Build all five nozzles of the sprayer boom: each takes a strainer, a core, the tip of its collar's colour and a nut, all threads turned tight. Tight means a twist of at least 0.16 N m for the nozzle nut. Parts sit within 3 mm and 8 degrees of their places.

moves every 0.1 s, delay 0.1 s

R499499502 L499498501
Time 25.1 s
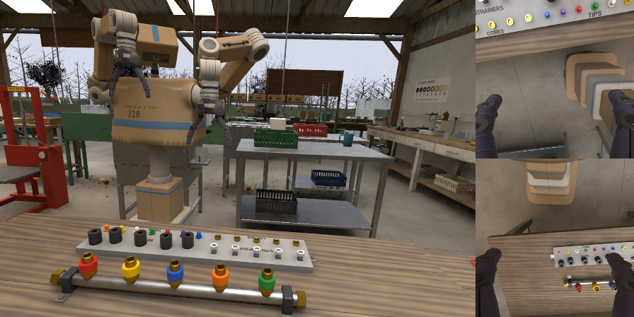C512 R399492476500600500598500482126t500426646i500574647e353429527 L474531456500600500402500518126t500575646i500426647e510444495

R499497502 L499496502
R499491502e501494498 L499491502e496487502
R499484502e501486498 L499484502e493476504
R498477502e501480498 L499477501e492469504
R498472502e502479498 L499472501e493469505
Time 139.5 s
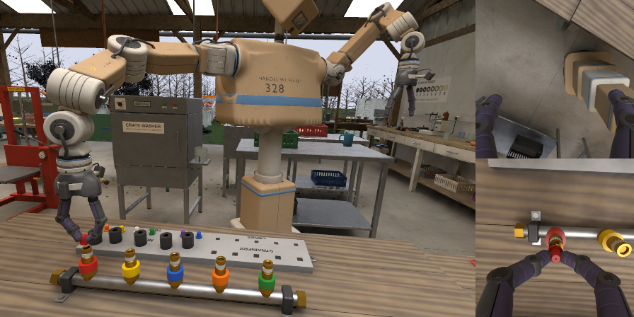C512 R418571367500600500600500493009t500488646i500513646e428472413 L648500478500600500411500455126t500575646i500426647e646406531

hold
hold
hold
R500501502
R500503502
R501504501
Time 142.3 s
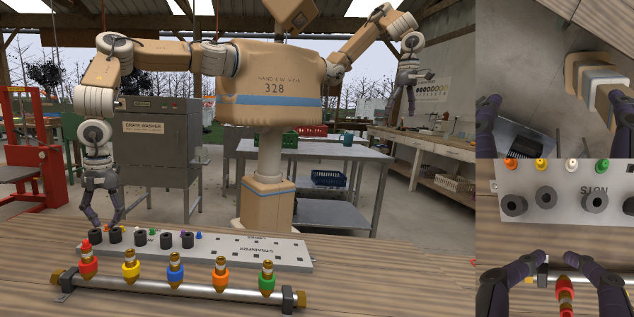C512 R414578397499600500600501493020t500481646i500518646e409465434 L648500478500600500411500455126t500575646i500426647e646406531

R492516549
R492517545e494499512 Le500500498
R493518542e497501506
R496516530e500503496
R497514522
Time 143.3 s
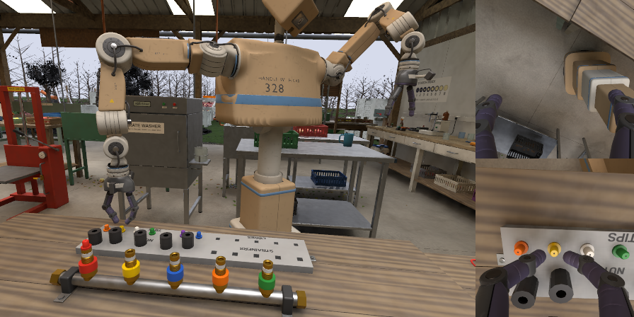C512 R410591424500600500600500493020t500481646i500518646e408466437 L648500478500600500411500455126t500575646i500426647e646406530

R500501498
R500504499
R500506500
R500508501499500499500
R500508501
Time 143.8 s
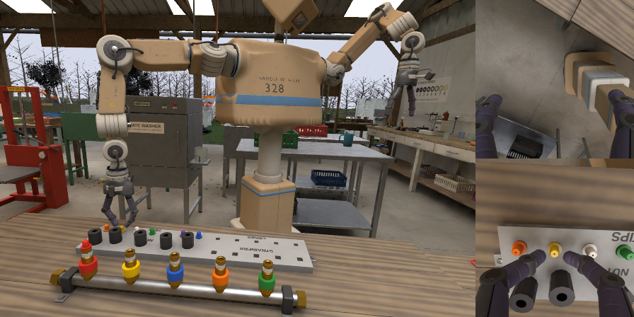C512 R410593422500600500600500493020t500481646i500518646e409468435 L648500478500600500411500455126t500575646i500426647e646406530

R500506501
R500504501
hold
hold
hold
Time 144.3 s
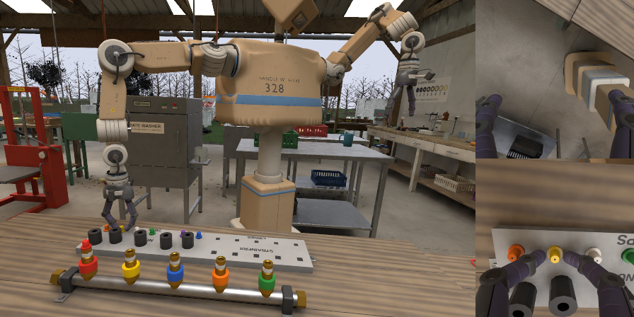C512 R409596423500600500600499494020t500481646i500518646e410470433 L648500478500600500411500455126t500575646i500426647e646406530

Rt500505500i500495500
hold
Rt500505500i500495500
Rt500505500i500495500
Rt500501500i500499500
Rt500503499i500495498
Rt500505497i500491496
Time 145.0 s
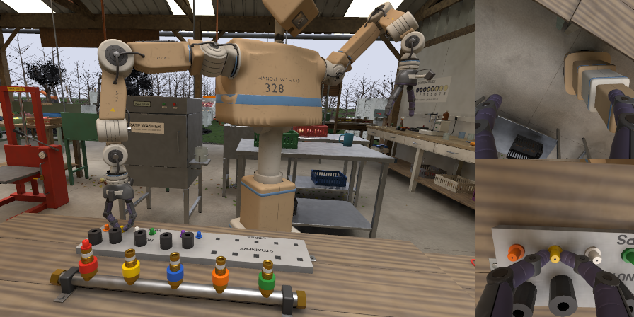C512 R409596423500600500600500494010t500487647i500514647e410470433 L648500478500600500411500455126t500575646i500426647e646406530

hold
R501496502t500506498i500491497
R501491502
R502483499
R504474494
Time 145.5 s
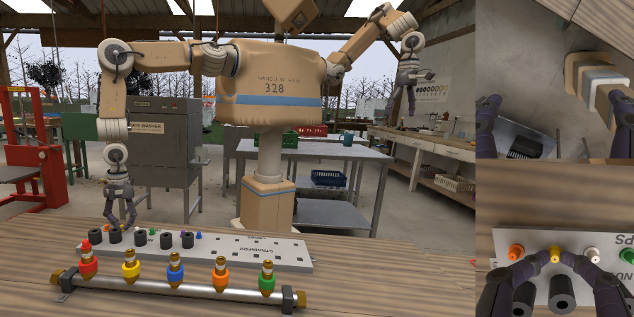C512 R410595423501600500600499494009t500487646i500512646e410469434 L648500478500600500411500455126t500575646i500426647e646406530

R509468486
R515465477
R521467469
R524470463
R525476461
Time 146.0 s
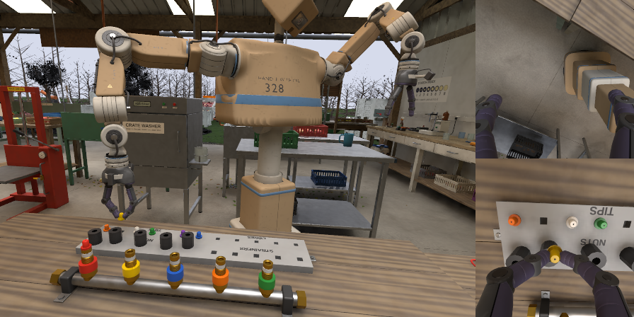C512 R415580413500600499600499494008t500487646i500512647e406461440 L648500478500600500411500455126t500575646i500426647e646406530

R526479459
R526482459
R527485459
R528487457
R528490457
